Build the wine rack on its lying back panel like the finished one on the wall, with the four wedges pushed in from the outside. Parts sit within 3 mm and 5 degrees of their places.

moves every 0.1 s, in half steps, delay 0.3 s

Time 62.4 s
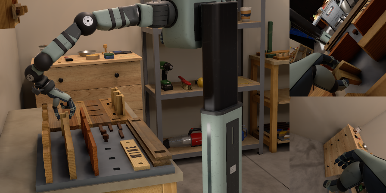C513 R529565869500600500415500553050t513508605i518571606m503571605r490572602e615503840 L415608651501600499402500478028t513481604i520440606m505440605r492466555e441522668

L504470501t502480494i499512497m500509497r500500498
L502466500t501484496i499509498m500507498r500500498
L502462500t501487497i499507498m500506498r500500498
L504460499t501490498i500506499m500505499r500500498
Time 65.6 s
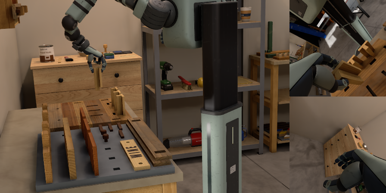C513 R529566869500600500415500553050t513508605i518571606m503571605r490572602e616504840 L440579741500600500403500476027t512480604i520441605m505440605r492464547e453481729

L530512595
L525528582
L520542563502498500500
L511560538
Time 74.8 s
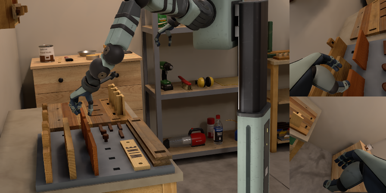C513 R522565838500600500404500529050t513508605i518571606m503571605r490572602e613503833 L438597613501599517595504468035t513485604i520437606m505436605r492466555e495500617

L478508426506454497500
L487514450504468497500
L495508475502484498500
hold
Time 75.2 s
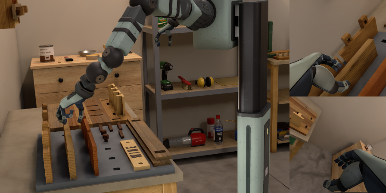C513 R522565838500600500404500529050t513508605i518571606m503571605r490572602e613503832 L431598592497597524599501512035t513485604i520437606m505436605r492466555e499507611

L502498500
L502498502500500502500
hold
hold
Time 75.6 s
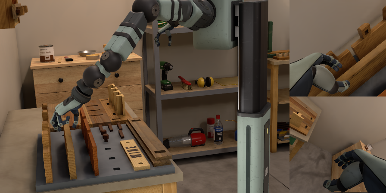C513 R522565838500600500404500530050t513508605i518571606m503571605r490572602e613503832 L430600587495597525598499522035t513485604i520437606m505436605r492466555e500509610

hold
hold
L504496503
L505496505
hold
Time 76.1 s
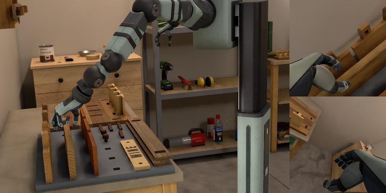C513 R522565838500600500404500529050t513508605i518571606m503571605r490572602e613503832 L430600587495597525597500522035t513485604i520437606m505436605r492466555e500509610

hold
hold
L502516500t500498500i500502499m500502500
L502534502498500500500t500495500i500505499
L502542500t500499500i500503499m500501500
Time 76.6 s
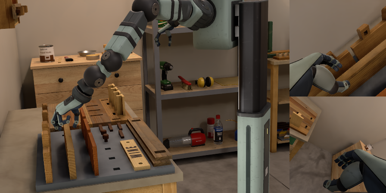C513 R522565838500600500404500530050t513508605i518571606m503571605r490572602e613503832 L430599588494597525597500522035t513485604i520437606m505436605r492466555e500509610

L502536500t500497500i500505500m500503500
L502520498t500495500i500507500m500506500e514524488
Lt500491500m500509500
Lt500496500m500504500
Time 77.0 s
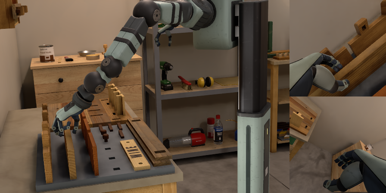C513 R522565838500600500404500530050t513508605i518571606m503571605r490572602e613503832 L430606588495597525598500522030t513482604i520440605m505438605r492466555e501514609

Lt500497500i500503500m500504500
Lt500496499
Lt501483494i499508497m500508497r500500498
Lt503472488i498513495m499512494
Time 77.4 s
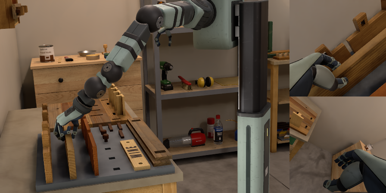C513 R522565838500600500404500529050t513508605i518571606m503571605r490572602e613503832 L430609588495597524598500522018t513476604i520446605m505445605r492466555e502517608

Lt504470486i498514494m499513493r500500498
L502488500t504470486i498515494m499514494r500500498
L502474500r500500498
L500464502t503472487m500513494r500500498
L504462503t503474488i498514495m500512494r500500498
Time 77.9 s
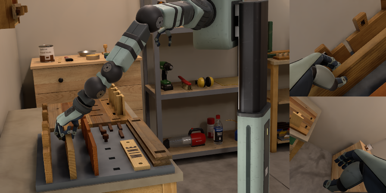C513 R522565838500600500404500530050t513508605i518571606m503571605r490572602e613503833 L430609588495597524598500522013t513474604i520448605m505448604r492466553e502516608

L504456503t503476490i498513496m500511495r500500498
L502454502t503478491i498511496m499510495r500500498
L502470500t502480492m499510496r500500498
Lt502482493i498510496m499509496r500499498
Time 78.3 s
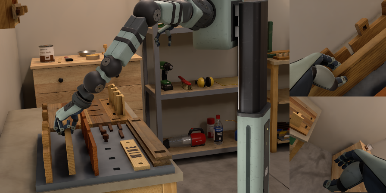C513 R522565838500600500404500530050t513508605i518571606m503571605r490572602e613503832 L430603588495597524597500522013t513474604i520448605m506448605r492466551e501511609

Lt502483494i498509497m499508497
L502496500
L504490501t502482494r500499499
L504468503m500508496
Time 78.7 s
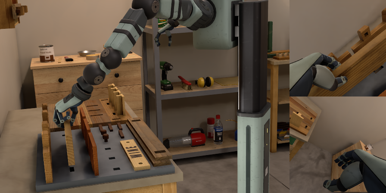C513 R522565838500600500404500530050t513508605i518571606m503571605r490572602e613503832 L430598588495597524597500522014t513474604i520448605m505448605r492465548e500507611

L501444504t502481493i499511496m500509496
L504422519
L507414535
L512430564
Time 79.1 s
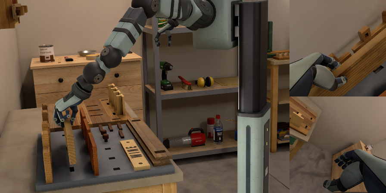C513 R522565838500600500404500529050t513508605i518571606m503571605r490572602e613503832 L430595587495597524597500522014t513474604i519448605m505448605r492464547e500504611

L516458589
L516478603t503480493
L516490605
L516496605e496460548
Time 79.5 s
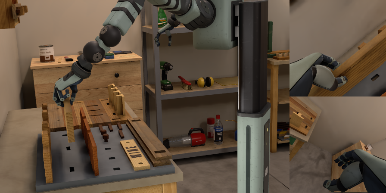C513 R522565838500600500404500530050t513508605i518571606m503571605r490572602e613503833 L431579598494597524597500523014t513474604i519448605m505448605r492464547e498484622

L516496603500500498500e496466546
L516494605
L518496603
L516496603
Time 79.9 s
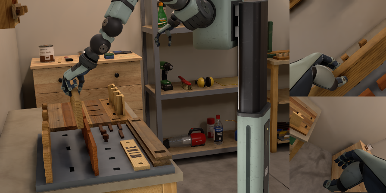C513 R522566838500600500404500530050t513508605i518571606m503571605r490572602e613503833 L433577621494597524597500523014t513474604i519448605m505448605r492464547e497475633

L516496605500500500500
L516496605
L516496603t502481493
L516496603
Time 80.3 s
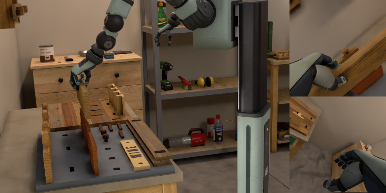C513 R522565838500600500404500530050t513508605i518571606m503571605r490572602e613503832 L436577641495597524597500523014t513474604i519448605m505448605r492464547e495470642

L516496603
L516498603
L516498603
L517496601500498500500
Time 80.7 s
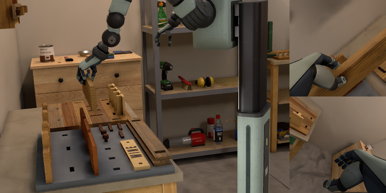C513 R522566839500600500404500530050t513508605i518571606m503571605r490572602e613503832 L439577668495597524597500524014t513474604i519448605m505448605r492464547e493466662

L515496601
L515496601
L515496601
L515496601
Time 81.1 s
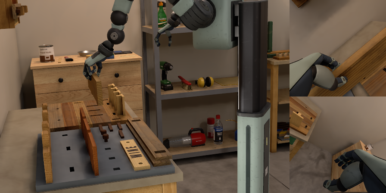C513 R522566839500600500404500530050t513508605i518571606m503571605r490572602e613503832 L441577688494597524597500524014t513474604i519448605m505448605r492464547e494466678

L515498601
L513498601500500502500
L513500601e512524546
L513510599e492534529
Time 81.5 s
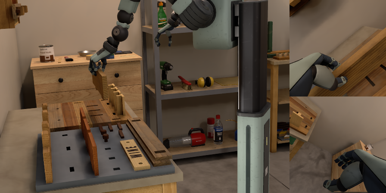C513 R522566839500600500404500530050t513508605i518571606m503571605r490572602e613504832 L444577711494597524597500525014t513474604i519448605m505448605r492464547e500468696

L512520590500498500500e477544523
L510536572e472554525
L507550549e470562524
L505564525e467568518
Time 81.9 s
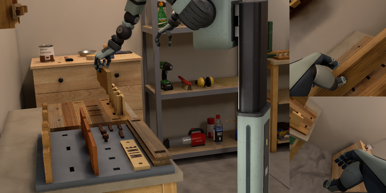C513 R522566839500600500404500530050t513508605i518571606m503571605r490572602e613504832 L446578735493597523597501525014t513474604i519448605m505448605r492464547e503473707

L501570506
L502566498
L503556496
L503530496
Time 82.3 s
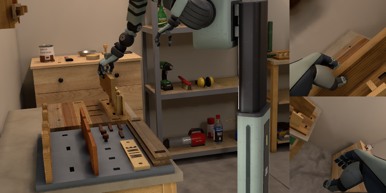C513 R522566839500600500404500529050t513508605i518571606m503571605r490572602e613503832 L448590747494597523597501526014t513474604i519448605m505448605r492464547e496486712

hold
L501496496
hold
hold
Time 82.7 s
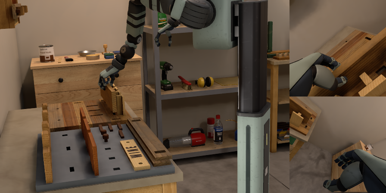C513 R522566839500600500404500529050t513508605i518571606m503571605r490572602e613504832 L448602747493597523597501525014t513474604i519448605m505448605r492464547e494496715

hold
hold
L501498496
hold
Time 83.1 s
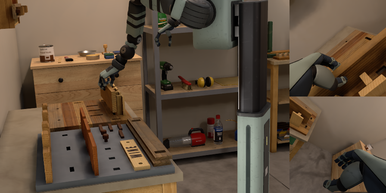C513 R522566839500600500404500530050t513508605i518571606m503571605r490572602e613504832 L448602747493597523597501525014t513474604i519448605m505448605r492464547e494496715

L501496496
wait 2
L512500500500500498500
L522504503500502498500e496508499
L518508502e490516497
L508510499e489518494
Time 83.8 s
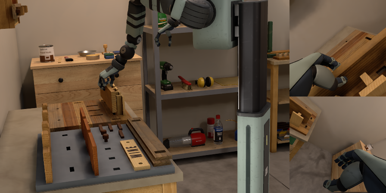C513 R522566839500600500404500529050t513508605i518571606m503571605r490572602e613504832 L448602747493597523597501525014t513474604i519448605m505448605r492464547e493496714

L503514496
L501516496
hold
hold
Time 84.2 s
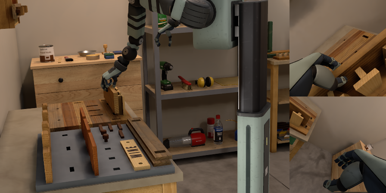C513 R522566839500600500404500530050t513508605i518571606m503571605r490572602e613504832 L451604748494597523597500524014t513474604i519448605m505448605r492464547e492498714

hold
hold
L503506496
L501514496
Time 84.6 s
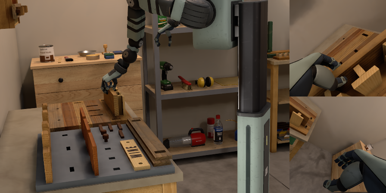C513 R522566839500600500404500529050t513508605i518571606m503571605r490572602e613504832 L451607748495597523597500524014t513474604i519448605m505448605r492464547e492501714

L500512498
L500504500t502486495i499507497m500506497
L502500500t501495499i500502499m500502499
L502498500t501500500i500499500m500499500
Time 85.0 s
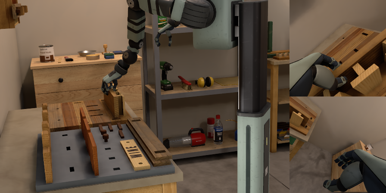C513 R522566839500600500404500530050t513508605i518571606m503571605r490572602e613504832 L451609747494597523597500524014t512474604i519448605m505448605r492464547e491502714

Lt500501500
Li500499500m500499500
Lt500501500i500499500m500499500
L500494498t500503500i500497500m500497500
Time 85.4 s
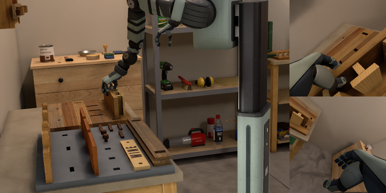C513 R522566839500600500404500529050t513508605i518571606m503571605r490572602e613504832 L451609747494597523597500524017t512476604i519447605m505446605r492464547e491502714

L501480496t500507500i500493500m500493500r500501502
L501466496t500508500i500492500m500492500r500501504
L503454496r500501504
L502446498r500501505
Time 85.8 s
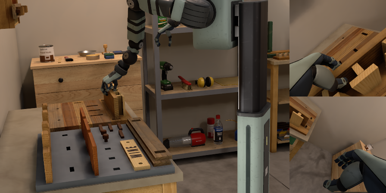C513 R522566839500600500404500530050t513508605i518571606m503571605r490572602e613504832 L451608748494597523597500524019t512477604i519445605m505445605r492464547e491502714

L500448498r500501504
L501458496t501500500r500501504
L501476496
hold
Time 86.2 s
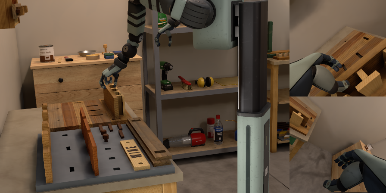C513 R522566839500600500404500530050t513508605i518571606m503571605r490572602e613504832 L451598748494597523597500524035t512484604i519437605m505437605r492466552e493492712

hold
B501500501
B507503508
B519509521
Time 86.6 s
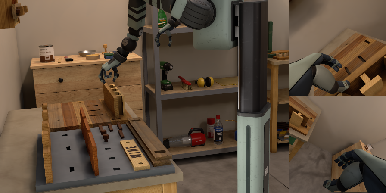C513 R522566839500600500404500529050t513508605i518571606m503571605r490572602e613504832 L451594748495597523597500524035t513484604i519437605m505437605r492466555e493490711

B530514535
B537518543
B538518543
B533516537
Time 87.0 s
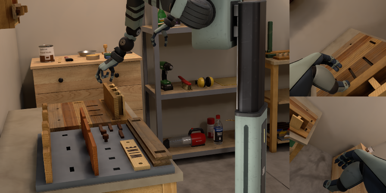C513 R513565836499600500403499525050t513508605i518571606m503571605r490572602e605503833 L445593742493597522596501529035t513484604i519437605m505437605r492466555e489490708

B522511527
B510504512
hold
L512492504
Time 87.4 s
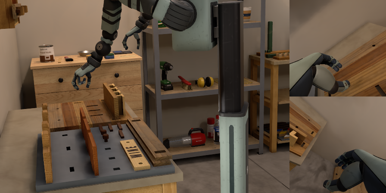C513 R476566826501600500401501513050t513508605i518571606m503571605r490572602e571503835 L421595724492597522592499540035t513484604i519437605m505437605r492466555e472490696

hold
hold
hold
hold
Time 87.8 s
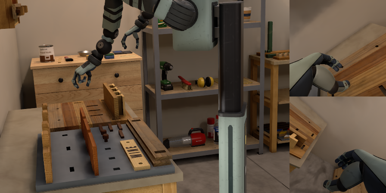C513 R477565826499600500401499512050t513508605i518571606m503571605r490572602e567504835 L423593724490597521591500541035t513484604i519437605m505437605r492466555e470489694

hold
hold
hold
L508500459498502500500t500499500m500501500
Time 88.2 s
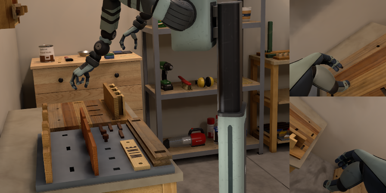C513 R475566825500600500401500512050t513508605i518571606m503571605r490572602e566503835 L421594723491597522591499541035t513484604i519437605m505437605r492466555e470490694

L513504419i500501500
L517502401498504498500t500492499i500503500m500504499r500500499
L520502398496504497500t500499500i500501500m500501500r499500500
L522502398496504499500
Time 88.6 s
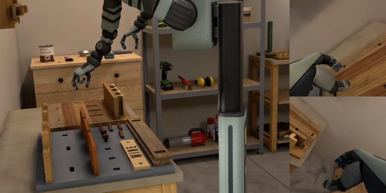C513 R476566826500600500401500512050t513508605i518571606m503571605r490572602e566504835 L423594717491597520592500540034t513484604i519437605m505437605r492466555e470489692

L524502396496504499500t501490498i500505499m500505499r500500499
L522502396494504499500t500500501i501500500m500501500r501500500
L520502394t500497500i500501500m500501500
L520502394496502497500t499505501i500499501r500500501
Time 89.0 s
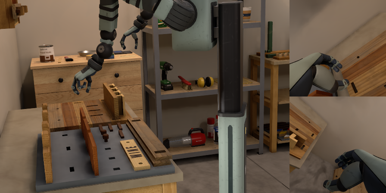C513 R476566825500600500401500512050t513508605i518571606m503571605r490572602e566504835 L427595695492598518593500538030t513481604i520439605m505439605r491466555e467484680

L520504394494504497500m500499501
L520504394494504499500
L522502394496504499500
L520502394496504497500
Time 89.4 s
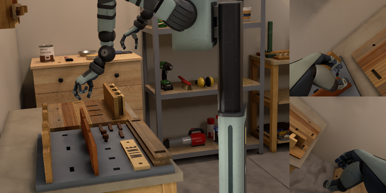C513 R476566825500600500401500512050t513508605i518571606m503571605r490572602e566504835 L432595669494599514594500535027t513480604i520440605m505441605r492466555e466481658

L520504394496504497500
L520504394494504499500
L520502394494504499500
L520502396494504499500
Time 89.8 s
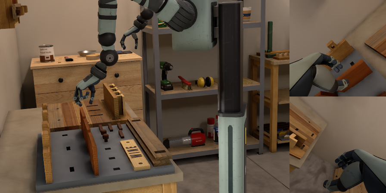C513 R476566825500600500401500512050t513508605i518571606m503571605r490572602e567504835 L437596649496599512594500533028t513481604i520440605m505440605r492466556e469480641

L522504396496504497500
L522504394496504497500
L520504394494504499500
L520504394494502499500
